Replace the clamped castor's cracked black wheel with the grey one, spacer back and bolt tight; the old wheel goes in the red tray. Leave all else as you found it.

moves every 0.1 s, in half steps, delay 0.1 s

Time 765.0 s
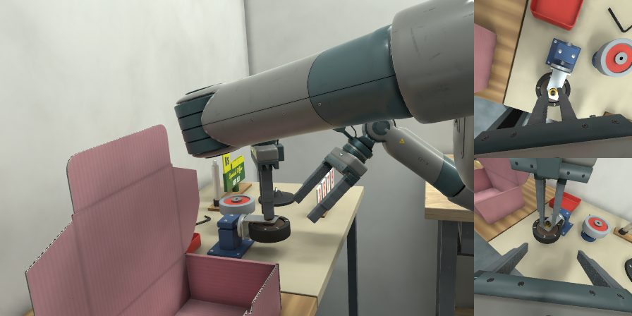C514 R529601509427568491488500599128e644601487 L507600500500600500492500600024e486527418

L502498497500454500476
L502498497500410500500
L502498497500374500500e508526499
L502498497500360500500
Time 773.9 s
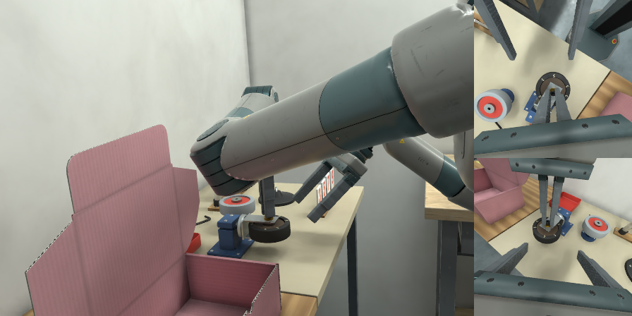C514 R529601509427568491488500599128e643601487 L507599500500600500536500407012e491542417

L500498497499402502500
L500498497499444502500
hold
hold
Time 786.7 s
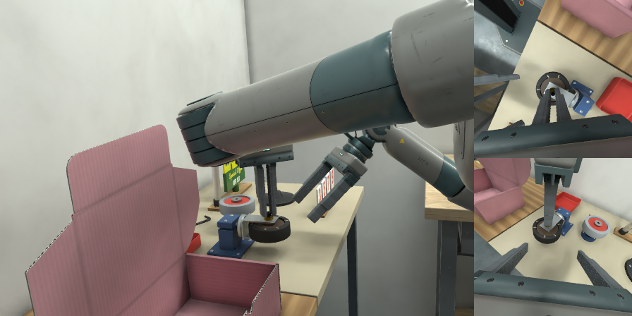C514 R529601509427568491488500599128e643601487 L507599500501600500406501466012e486530417

L500496497499352502500
L500496497499352502500
L500496497500352500500
L500496497500352500500e516534502
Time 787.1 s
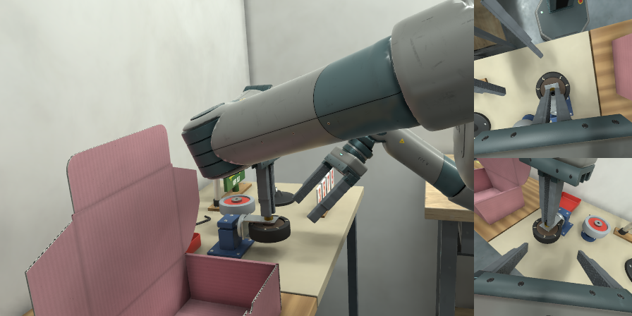C514 R529601509427568491488500599128e644601487 L507599500500600500453500412012e488535417

L500498497500352500500
L500498497499350502500
L500498497499350502500
L500498497499358502500
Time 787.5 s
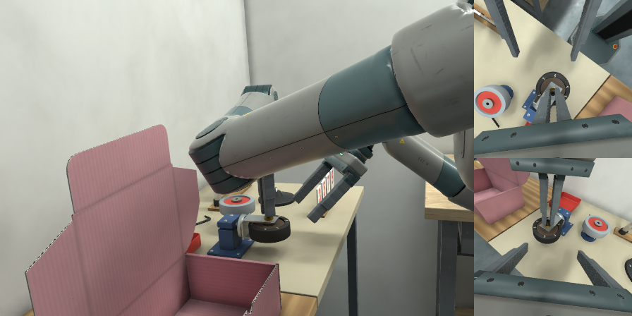C514 R529601509427568491488500599128e644601487 L507599500501600500533500406012e490540417

L500498497500398500500
hold
L500498497502478501500
hold
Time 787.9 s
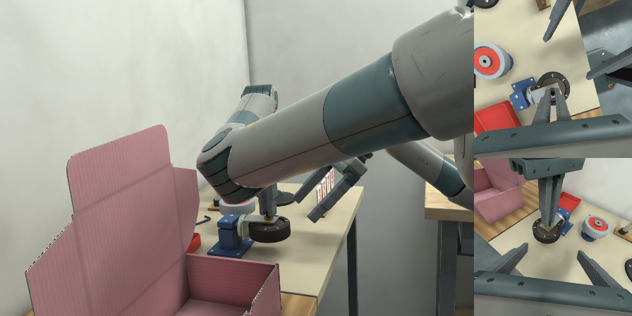C514 R529601509427568491488500599128e644601487 L507599500501600500583500445012e493545417

hold
hold
hold
L500498497500548500510
L500498497500594500508
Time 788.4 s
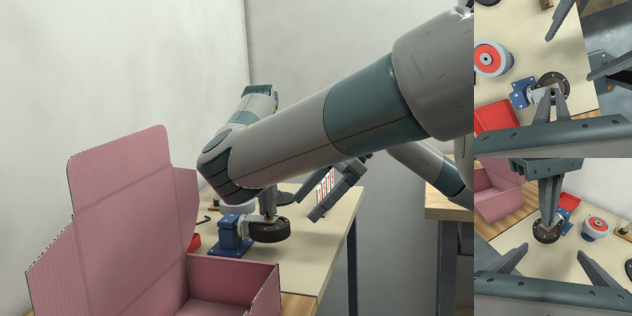C514 R529601509427568491488500599128e643601487 L507599500500600500585500447012e493545417

L501498498500632500500e475446503
L502498497502644501500
L502496497502646501500
L502496497500648500500
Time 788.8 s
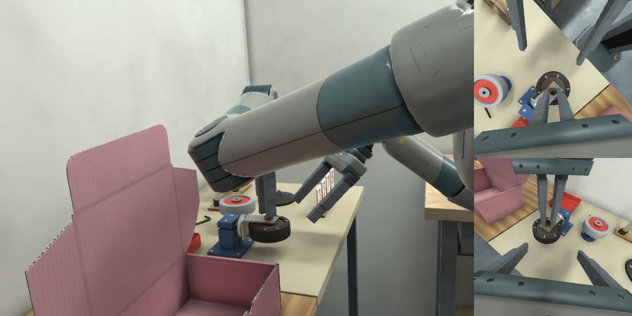C514 R528601509427568491488500599128e643601487 L507599500500600500540500408020e490539417

L502496497500648500500
L502498497500648500500
L502498497501648498500
L501498498501648498500
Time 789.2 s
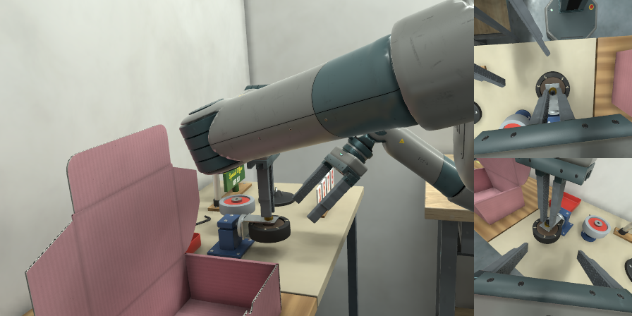C514 R529601509427568491488500599128e644601487 L507599500500600500459500409020e487532417

L500496497500648500500
L500498497500648500500
L502498497500648500500
L502498497500648500500
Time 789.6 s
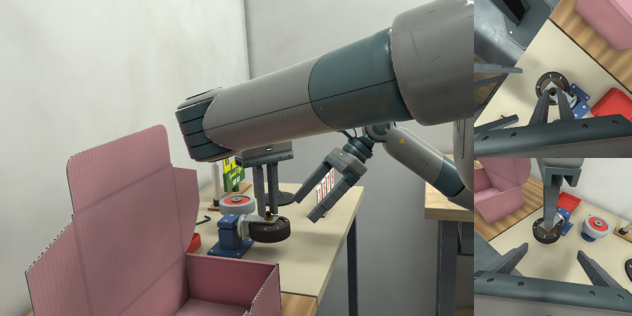C514 R529601509427568491488500599128e644601487 L507599500500600500405500468020e486528418

L502498497501646498500e499490502
L500496497500644500500e502500501
L501498496500644500500
L502498497500646500500
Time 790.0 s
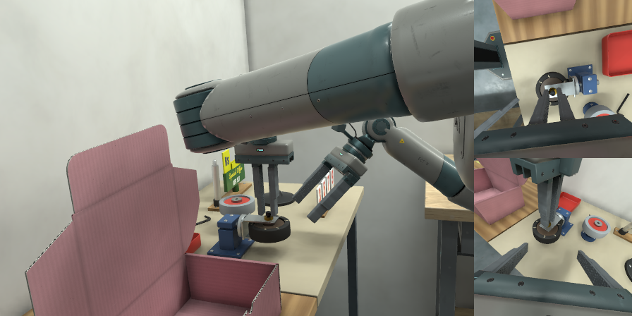C514 R529601509427568491488500599128e644601487 L507599500500600500412500548020e485525418

L502498497500648500500
L501498498500648500500
L500498497500648500500
L500496497500648500500
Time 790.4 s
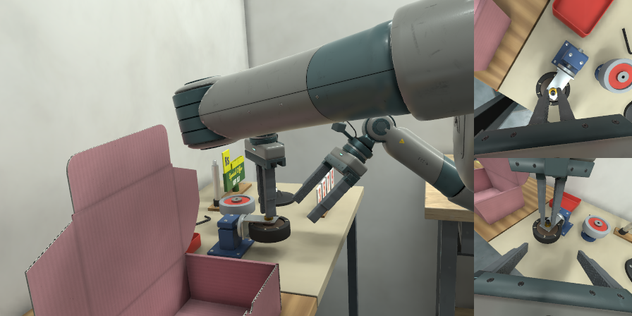C514 R529601509427568491488500599128e644601487 L507599500500600500475500597020e485523418

L501496498500650500500
L502498497500650500500
L502498497500650500500
L501498498500648500500
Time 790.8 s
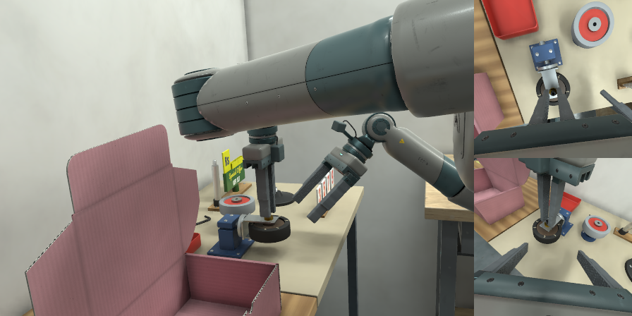C514 R529601509427568491488500599128e644601487 L507599500500600500556500583020e485521418

L500496497500648500500
L501498496500642500500
L501498496500606500500
L502498497500562500500
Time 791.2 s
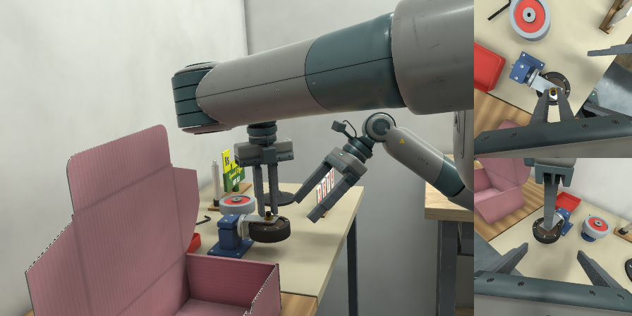C514 R529601509427568491488500599128e644601487 L507599500500600500599500516020e484518419

hold
hold
hold
hold
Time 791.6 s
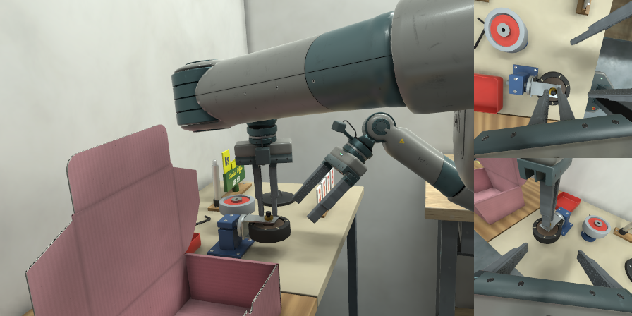C514 R529601509427568491488500599128e644601487 L507599500500600500599500489020e484518419

L500498497500454500480e503512500
L500498497500408500500
L500498497500370500500
L500498497500356500500
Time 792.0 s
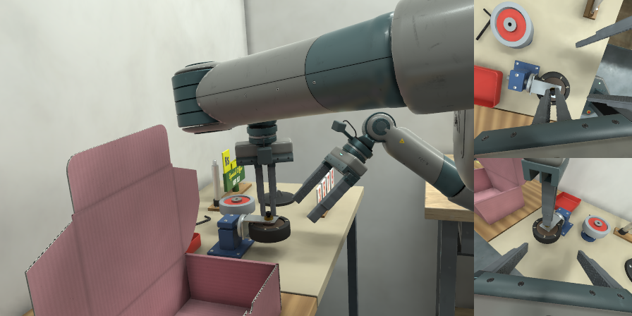C514 R529601509427568491488500599128e644601487 L507599500500600500600500508012e485519419

L500498497500352500500
L500498497500352500500
L500498497500352500500
L500498497499352502500e506518502
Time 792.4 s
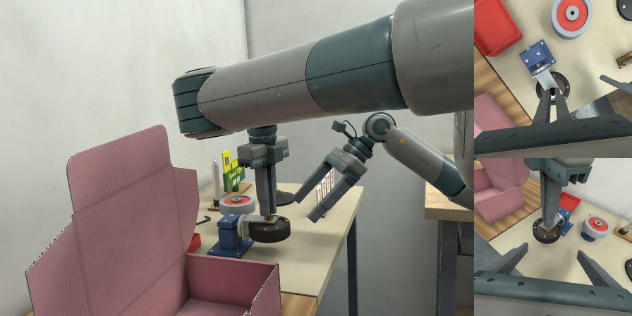C514 R529601509427568491488500599128e644601487 L507599500501600500563500578012e485521418

L500498497499352502500
L500498497499352502500
L500498497502350501500
L500498497502350501500
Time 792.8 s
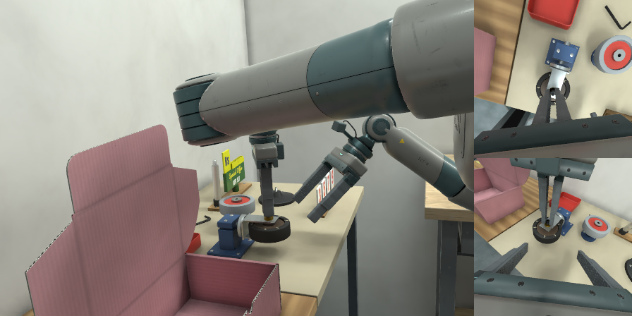C514 R529601509427568491488500599128e644601487 L507599500500600500485500599012e485523418

L500498497502350501500
L500498497500352500500
L500498497500352500500e507526500
L500498497500352500500
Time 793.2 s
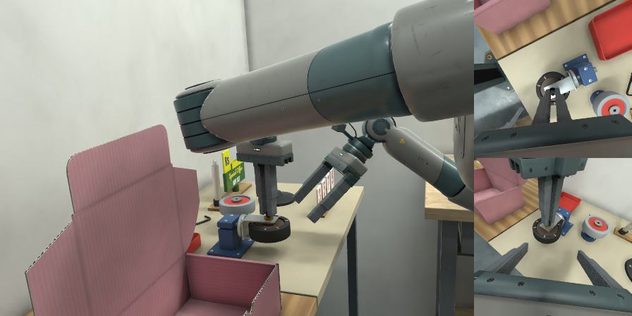C514 R529601509427568491488500599128e644601487 L507599500500600500417500555012e485526418

L500498497500352500500
L500498497500352500500
L500498497500352500500
L500498497500352500500
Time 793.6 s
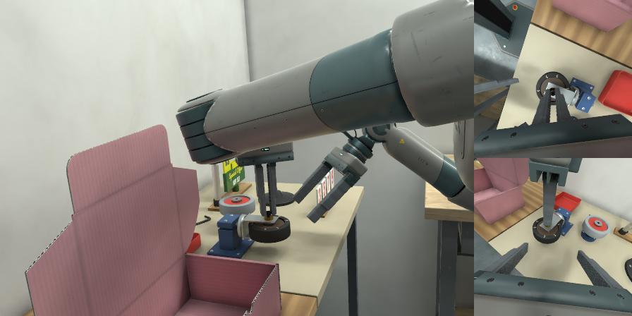C514 R529601509427568491488500599128e643601487 L507599500500600500401500486012e486530417

L500498497500350500500e511530499
L500498497499350502500
L500498497499350502500
L500498497499352502500
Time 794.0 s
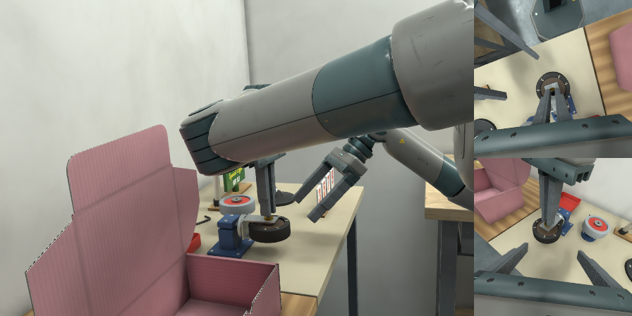C514 R529601509427568491488500599128e643601487 L507599500501600500453500412012e488534417

L500498497500352500500
L500498497500352500500e520538503
L500498497500352500500
L500498497499360502500
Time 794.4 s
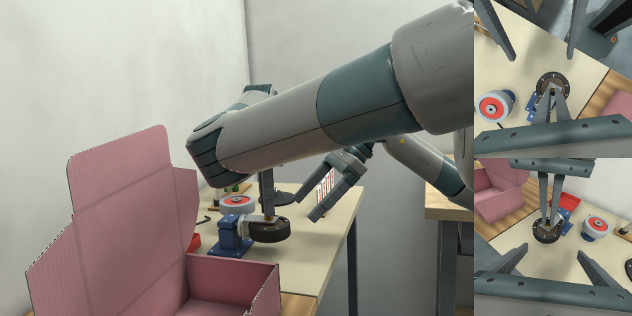C514 R529601509427568491488500599128e643601487 L507599500501600500524500403012e490539417

L500498497499398502500
L500498497499442502500
hold
hold
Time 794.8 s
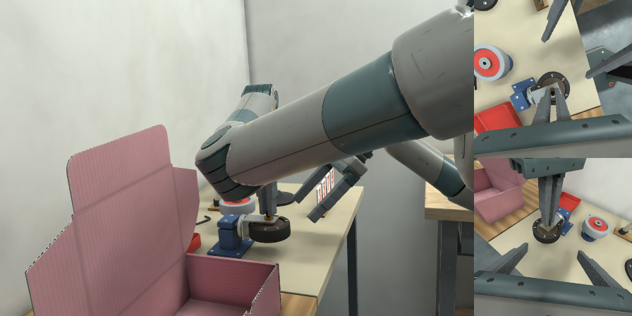C514 R529601509427568491488500599128e643601487 L507598500500600500583500444012e492544417

hold
hold
L500498497500548500510
L500498497502594501508
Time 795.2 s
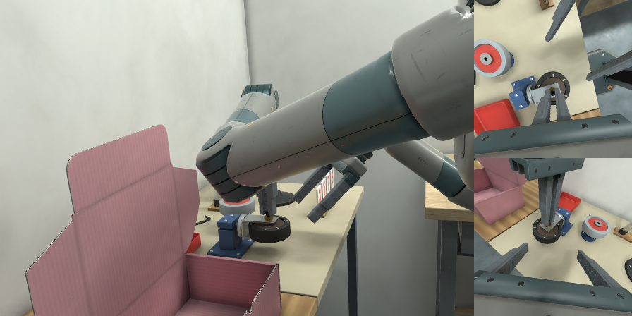C514 R529601509427568491488500599128e643601487 L507598500500600500585500447012e493544417

L501498498500630500500
L502498497500644500500
L504496498500648500500
L502496497501648498500
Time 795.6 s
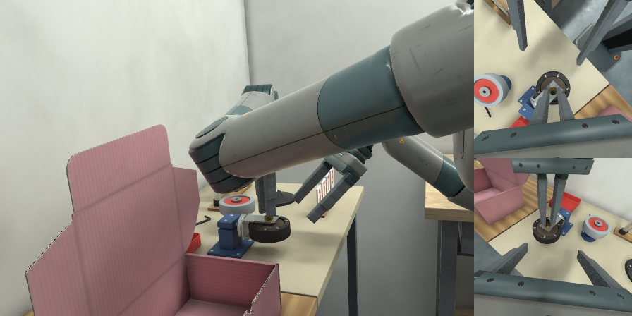C514 R528601509427568491488500599128e644601487 L507599500500600500540500408020e490539417

L502496497501648498500
L501498496501648498500
L501498496500648500500e493476502
L501498498500648500500
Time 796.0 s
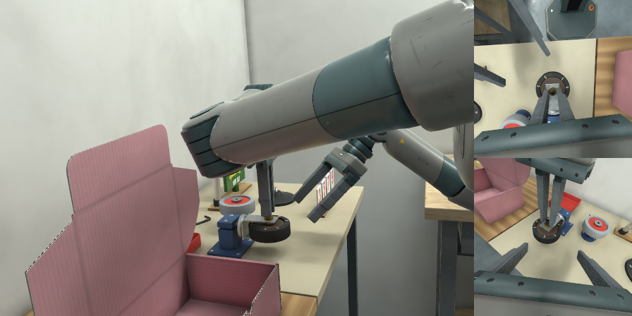C514 R529601509427568491488500599128e644601487 L507599500500600500459500409020e488534417

L501498498500648500500
L501498498501648498500
L502496497501648498500
L501498496501650498500
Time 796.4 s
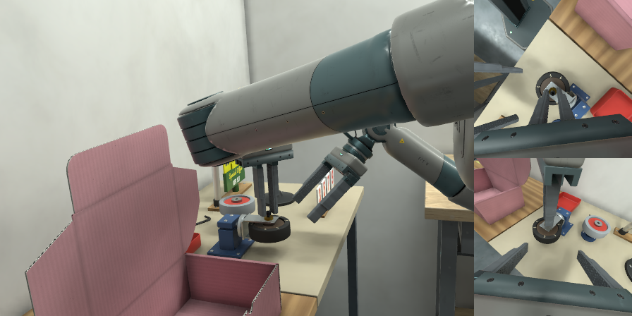C514 R529601509427568491488500599128e644601487 L507599500500600500405500468020e487530418

L501496496500650500500
L501498496500648500500
L501498498500648500500
L501498498500648500500
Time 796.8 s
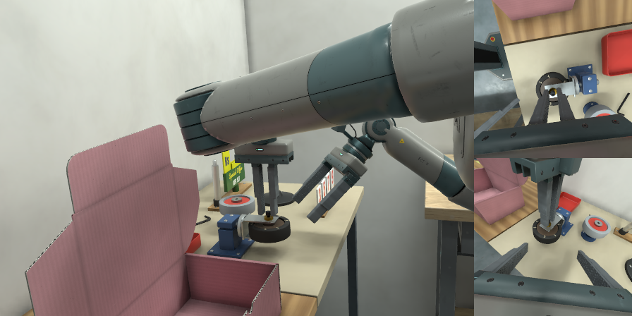C514 R529601509427568491488500599128e644601487 L507599500500600500413500549020e485526418

L501498498500648500500e500490503
L502496497500648500500
L501496496500648500500
L501496496500648500500
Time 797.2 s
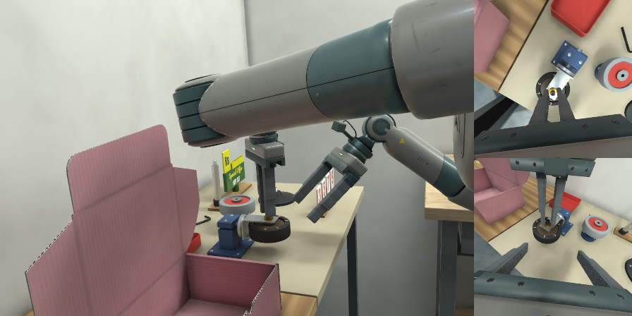C514 R529601509427568491488500599128e644601487 L507599500500600500478500597020e485523418

L500498497500650500500
L502498497500650500500
L502498497500648500500
L501498498500648500500
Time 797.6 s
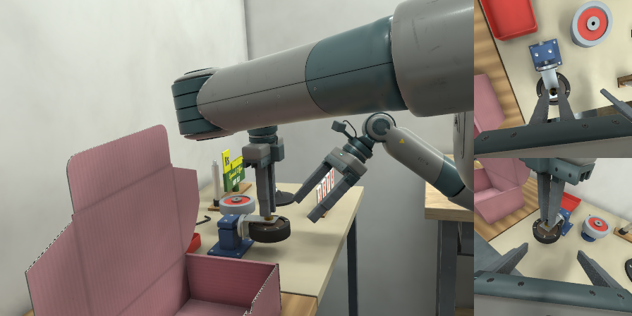C514 R529601509427568491488500599128e644601487 L507599500500600500557500582020e485520418

L501498498500648500500
L502498497500642500500
L502498497500602500500
L501498498500558500500
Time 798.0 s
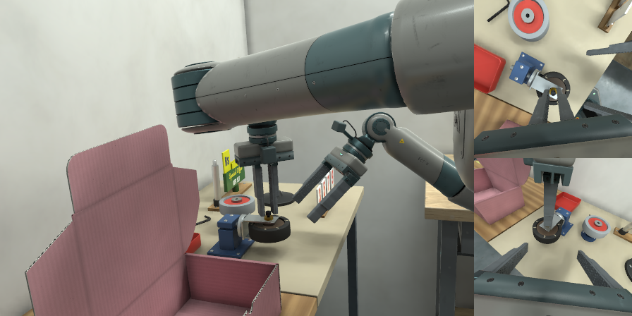C514 R529601509427568491488500599128e644601487 L507599500500600500599500514020e484518419

hold
hold
hold
L501496496
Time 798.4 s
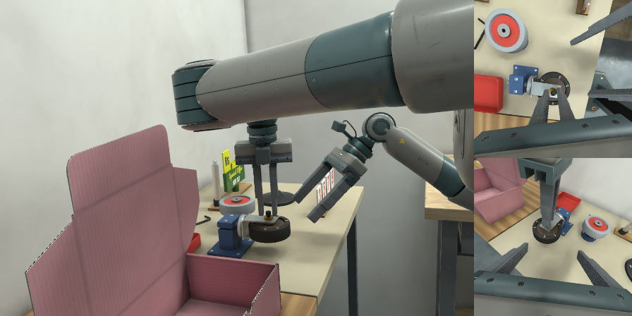C514 R529601509427568491488500599128e644601487 L507599500500600500599500488020e485518419

L501496496500474500480
L501496496500430500500
L502498497500390500500e503516500
L500498497500364500500
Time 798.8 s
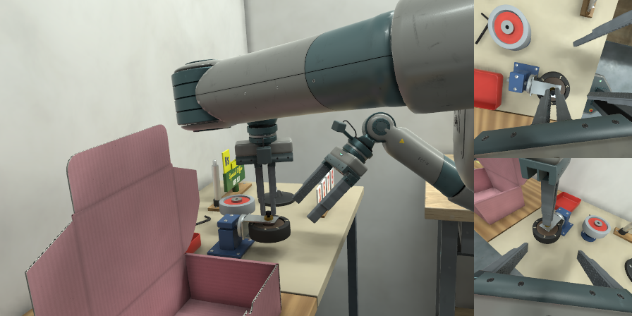C514 R529601509427568491488500599128e644601487 L507598500500600500600500501012e484518419

L500498497500356500500
L500498497500352500500
L500498497500352500500
L500498497500352500500
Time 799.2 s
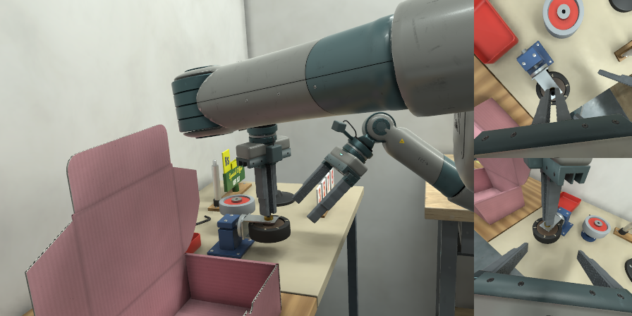C514 R529601509427568491488500599128e644601487 L507598500500600500571500571012e485520418

L500498497500352500500
L500498497500350500500
L500498497500350500500e506522502
L500498497500352500500
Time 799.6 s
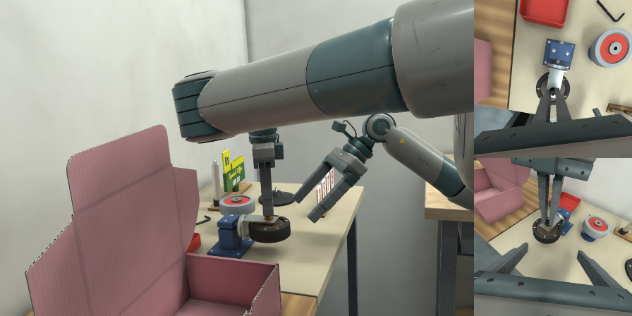C514 R529601509427568491488500599128e643601487 L507598500500600500496500600012e485522418

L500498497500352500500
L500498497500352500500
L500498497500352500500
L500498497500352500500
